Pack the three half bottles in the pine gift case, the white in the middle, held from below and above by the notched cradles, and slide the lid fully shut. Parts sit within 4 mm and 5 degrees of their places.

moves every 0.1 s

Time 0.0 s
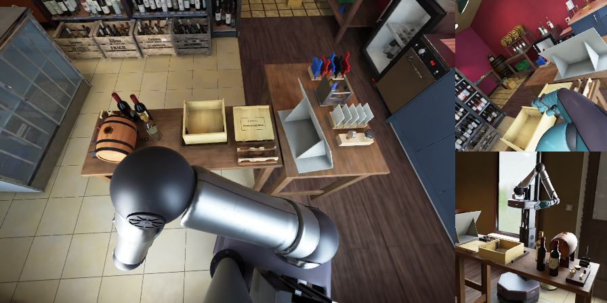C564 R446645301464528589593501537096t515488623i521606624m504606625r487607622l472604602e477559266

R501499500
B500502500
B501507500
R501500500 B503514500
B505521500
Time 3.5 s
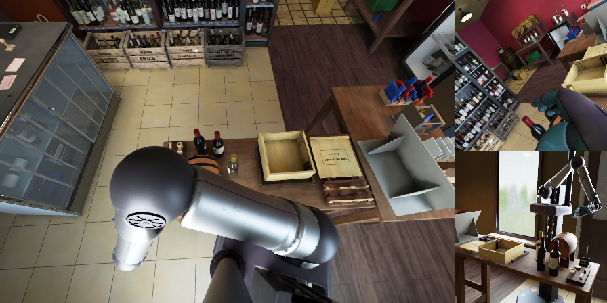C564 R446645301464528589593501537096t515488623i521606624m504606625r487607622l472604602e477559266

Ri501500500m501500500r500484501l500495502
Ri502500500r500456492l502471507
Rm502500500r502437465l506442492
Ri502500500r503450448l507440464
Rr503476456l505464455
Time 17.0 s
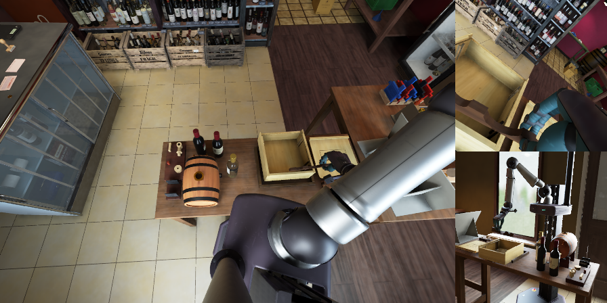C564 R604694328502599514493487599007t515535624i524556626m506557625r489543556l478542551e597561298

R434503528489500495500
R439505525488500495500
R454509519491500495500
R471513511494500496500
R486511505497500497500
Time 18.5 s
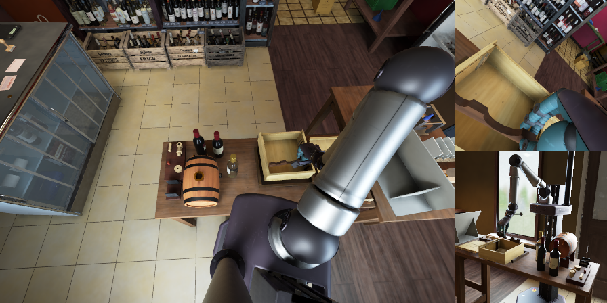C565 R585699336510600500493500600007t515535624i524556626m506557625r489543556l478542551e579560313

hold
hold
R501499500499501501500
R501499500499502502500
R502500501498503503500
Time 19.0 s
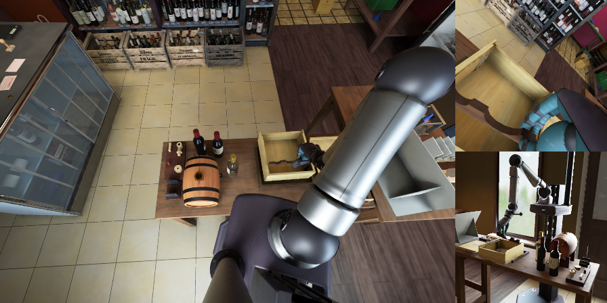C565 R585699337509600500494501600007t516535625i524556626m506557625r489543556l478542551e579560312

R502501501498504503500
R501504501
R500508500
R500512499
R501514498
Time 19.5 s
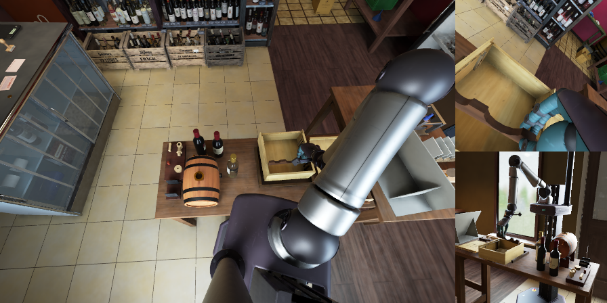C565 R585701337506600498497502600007t516535625i524556626m506557625r489543556l478542551e580561313

R501515498
R501513499
R499510499
R497507499500500501500
R498507499500500504500
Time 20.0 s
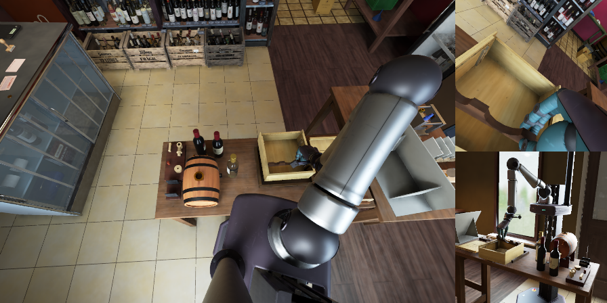C565 R585706337506600498497503600007t516535625i524556626m506557625r489543556l478542551e582566316

R500508499500500506500
R502510499500500508500
R502510499500500509500
R502508499
R502506499
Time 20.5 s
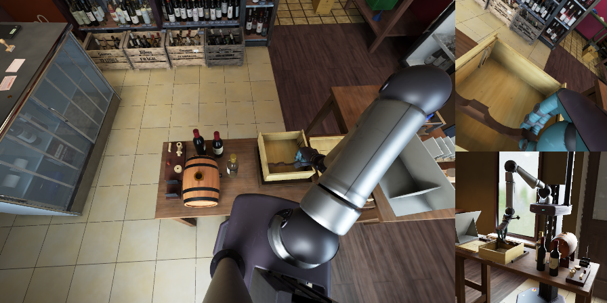C565 R585710337497600497497502600007t515535625i524556626m506557625r489543556l478542551e589570314

R501508499500500502500
R501510499
R501508500500500501500
R500505499
hold
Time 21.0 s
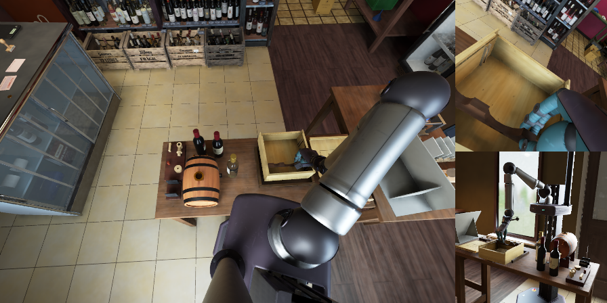C565 R586713337494600497497503600007t515535625i524556626m506557625r489543556l478542551e592573314

hold
hold
R500497499500500498500
R500494499501499496500
R499494499501499494500
R499495498501499494500
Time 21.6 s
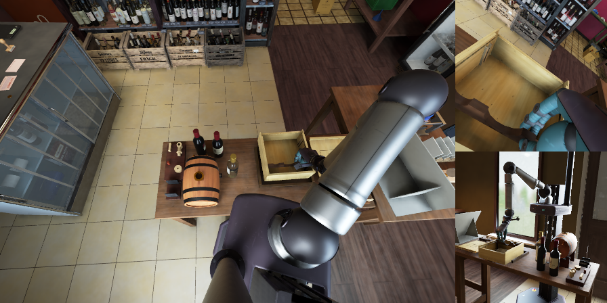C565 R586712337497600498496502600007t515535625i524556626m506557625r489543556l478542551e590572315

R499499498
R499503498t501511496i499493497m499497499
R499508499
R500511499
hold
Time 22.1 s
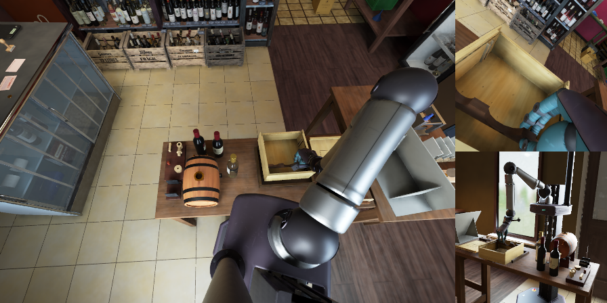C565 R586713337501600498496502600007t515535624i525556626m506557625r489543556l478542551e588574317

R500505499
hold
hold
hold
R500508500499500499500
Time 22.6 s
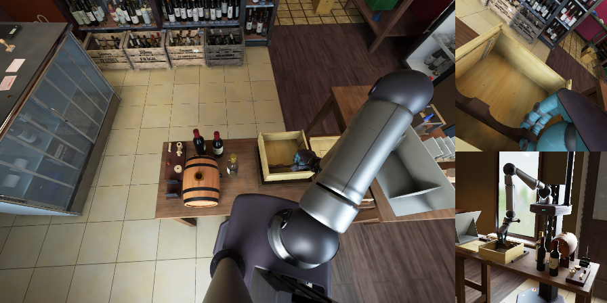C565 R586715337501600498496502600007t515535624i525556626m506557626r489543556l478542551e588575318

R500518500497500499500
R500526500496500499500
R500529500495500500500
R500525500
R500519500
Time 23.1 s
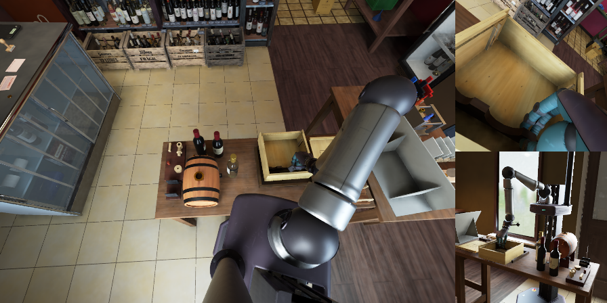C565 R586724337502600493496507600007t515535624i525556626m506557625r489543556l478542551e588583322

R500511499499500500500
hold
hold
hold
R500499499t501508498i499495498
R500498499t500503500i500498500m500499500
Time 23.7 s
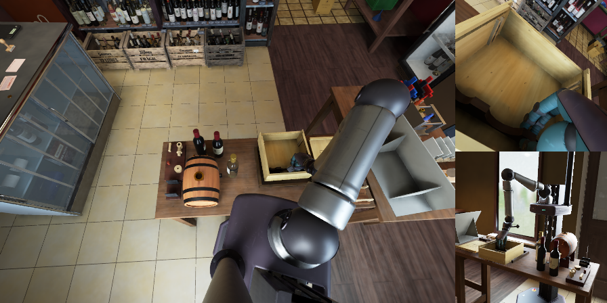C565 R586726337502600492496508600007t515535624i525556626m506557626r489543556l478542551e588586323

R500495499t500499500i500501500m500501500
R500490500t500497500i500503500m500503500
R500482500t500495499i500505499m500505499
R500472501t500501500i500499500m500500499
R500458503t500499500i500504500m500502500r500499502l500499501
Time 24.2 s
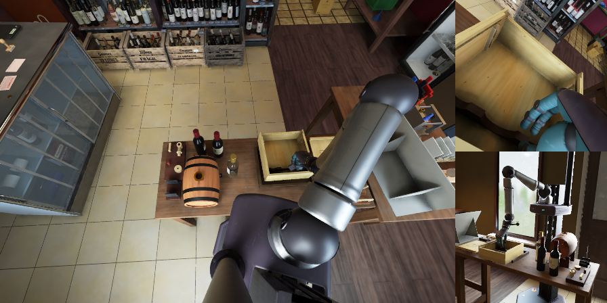C565 R586720337502600492496508600014t515531624i525559626m506561625r489543556l478542551e588581321

R501448502501500499500t500501500i499502500r501496503l500500503
R509450498505500498500r500499505l500499503
R519461491510500496500m501501500r500499503l501498506
R532478484515499494500r500501505
R540491479519499492500r500499505l500500503
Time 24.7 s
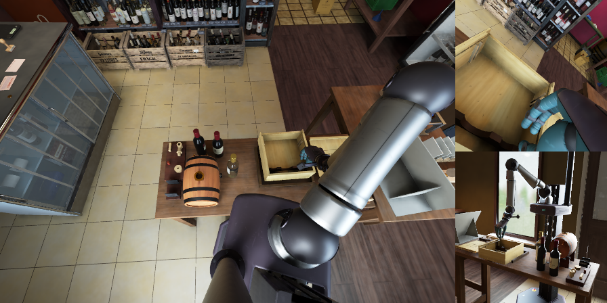C565 R592705336506600503496497600015t515532624i524562626m506562625r490541562l478539557e588566312

R547498475519499493500r500499505l500500502
R551501473518499494500r500500502e544528480
R556501472515499497500r500500501l501499502
R558501471512499499500
R562501470508499502500
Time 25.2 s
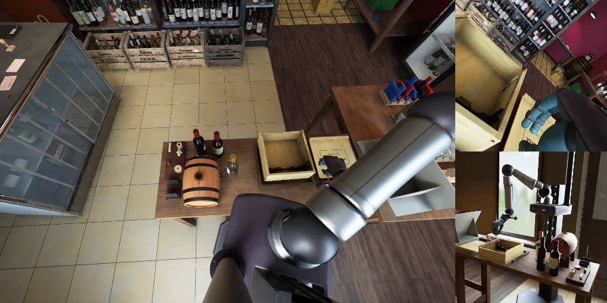C565 R613705327512596525494476597015t515532624i524562626m507562625r490540566l479539560e603575304

R564502470505499505500
R566504469503498506500
R566508469503498507500
R565512469504499507500
R563516470505499507500
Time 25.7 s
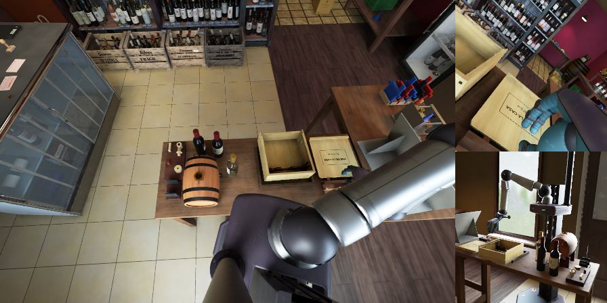C564 R639708316503595530494470595015t515532624i524562626m507562625r490540566l479539560e616584292

R554523473504500505500
R543528478504500504500
R528530486
R515527492502500501500
R506518496
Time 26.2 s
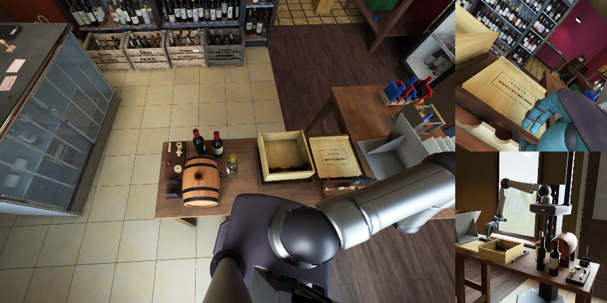C564 R653719309498594534495466594015t515532624i524562626m507562625r490540566l479539560e624600284

hold
R500503499
R499500499500500500500
hold
hold
R498508500
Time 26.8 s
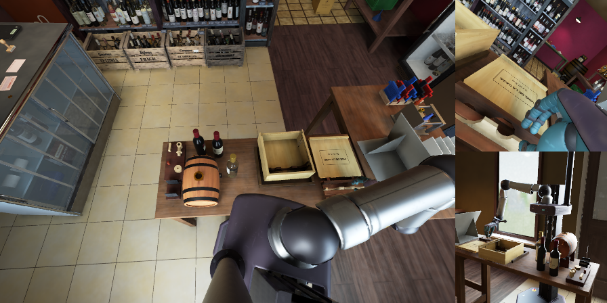C564 R653720309498594534495466594015t515532624i524562626m507562625r490540566l479539560e625603283

R498515501
R498521501
R498520501
R498515501
hold
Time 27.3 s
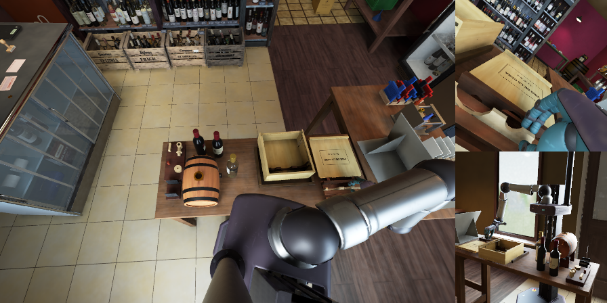C564 R653727309498594534495466594015t515532624i524562626m507562625r490540566l479539560e625609283

hold
Rt500504500i500494500m500495500
hold
Ri500494499m500495500
Rt500504500i500493499m500495500
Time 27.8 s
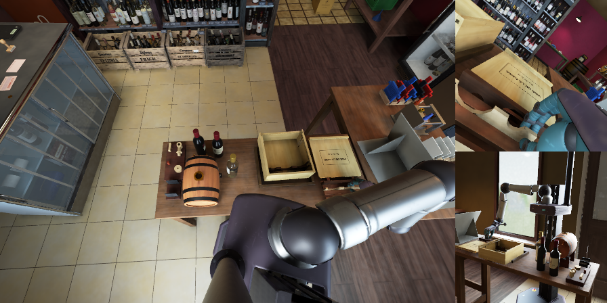C564 R653728310498594535495465594007t515535624i524557626m507558625r490540566l479539560e625610283

Rm500495500
Rt500498500i499500500m500495500
Rt500502499i499499499m500499499
R499500499t501507498i499497499m499498499r500500499l500500499
Rt501513497i499494499m499497498r500500497l501500497
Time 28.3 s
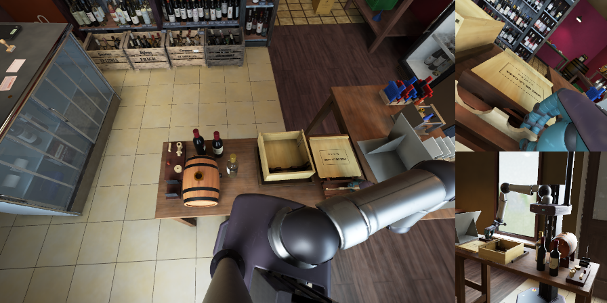C564 R653728310498594534495466594004t515535624i524554625m507554625r490540566l479539560e625610283

Rt501511497i499495498
Ri498494498m500495498r500500497
Rr500500497l501500497
hold
Rr500500497
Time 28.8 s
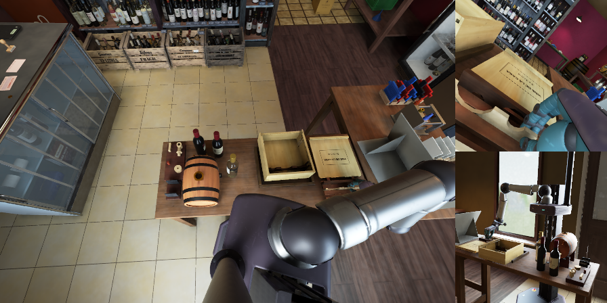C564 R653728310498594534495466594003t515537624i524554626m506554625r490540561l479539555e625610283

Rr500500497l500500498
hold
hold
Rr500501498l500501498
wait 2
R498499500
Rr499501499l500501499
hold
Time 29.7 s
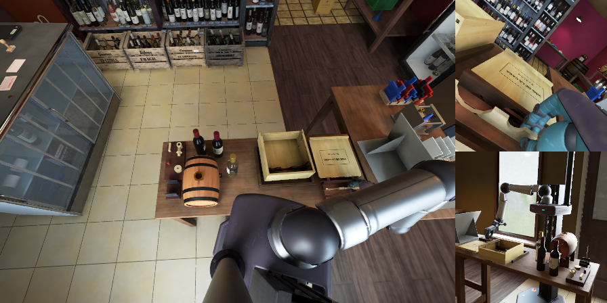C564 R653728310498594534495466594003t515537624i523554626m506554625r490541557l479540551e625610283

hold
R499492500r500502499l500501500
R499484499
R499471500499500500500
R498461500498500500500
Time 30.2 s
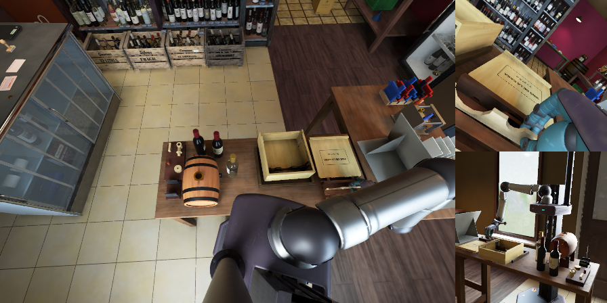C564 R653724310498594534495466594003t515536624i523554626m506554625r490543556l478542551e625606283

R498448501497499500500
R496440502496499500500
R490440507
R482447513
R471459521500499500500
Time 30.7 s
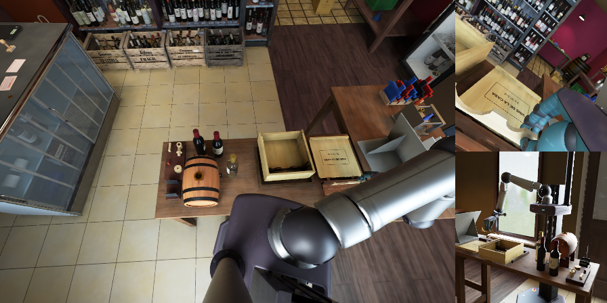C564 R651703312498595530495470595003t515536624i523554626m506554625r490543556l478542551e618586288

R462471529501499500500
R453482537502499500500
R447489542502499500500
R443494545502499500500
R441497546
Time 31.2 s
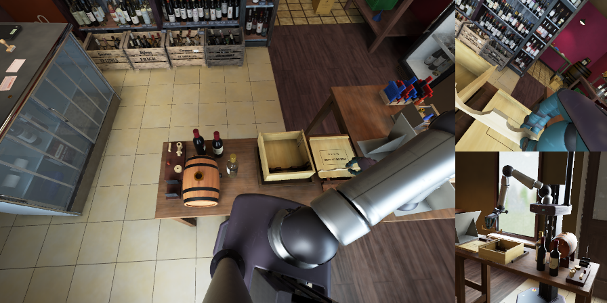C564 R634695326498595532494468594003t515536624i523554626m506554625r490543556l478542551e609575296

R441498546500499500500
R441499546499499499500
R441499546498500499500
R440500546497500499500
R441500546496500498500
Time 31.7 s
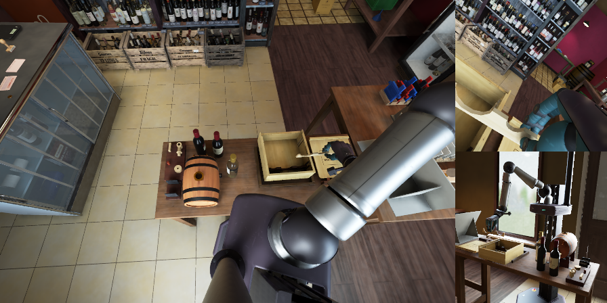C565 R611695344499595531493469595003t515536624i523554626m506554625r490543556l478542551e598569305

R441501546494500498500
R441501547493500497500
R441502547492500496500
R443503545491500495500
R447504542491500495500
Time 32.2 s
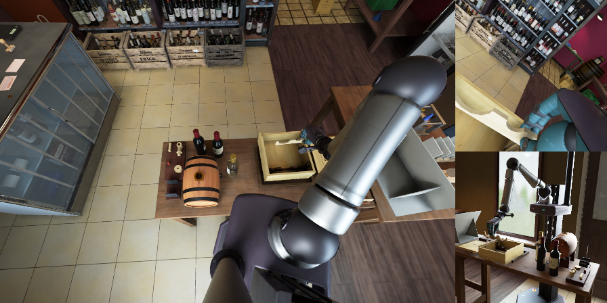C565 R589696363503598522492479597003t515536624i523554626m506554625r490543556l478542551e581565316

R460508531493500495500
R474512519496500496500
R488511508498500497500
hold
hold
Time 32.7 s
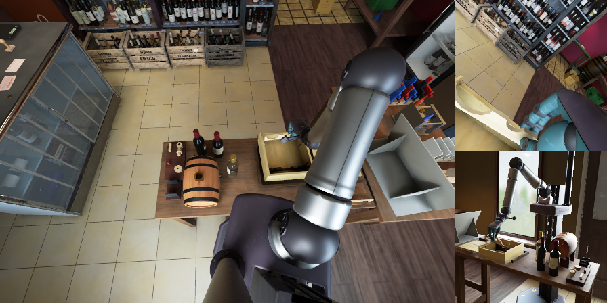C565 R579700371508599515491486599003t515536624i523554626m506554625r490543556l478542551e569567322

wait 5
R501499498
hold
hold
hold
R500500499502501499500
R501501499504501499500
R501501498506502499500
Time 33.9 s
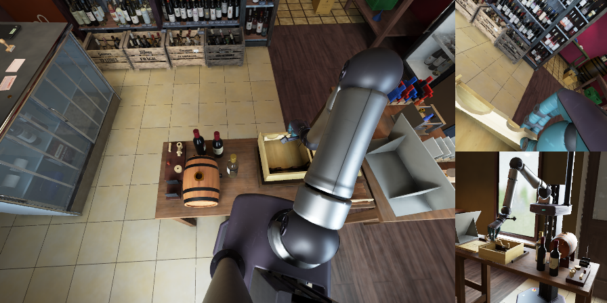C565 R579700371509598517491484598003t515536624i523554626m506554625r490543556l478542551e569567323

R501502498507501499500
R501504498
R501508498
R501512499
R501515499
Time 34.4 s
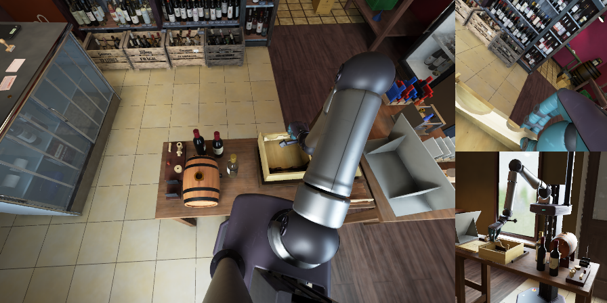C565 R579703371510597522492479597003t515536624i523554626m506554625r490543556l478542551e569571325

R501514499
R501513498
R500509499
R498507499500501501500
R499506499500501503500
